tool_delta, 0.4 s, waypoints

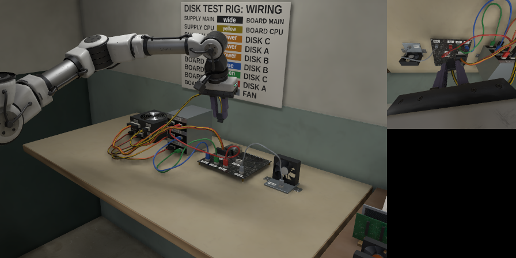R 85 328 1045, 12 97 23, -90 1 44, 21. Base. Camera 549, 0 34 94, 100 0 0

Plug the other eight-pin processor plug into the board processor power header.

R431476575510464526480
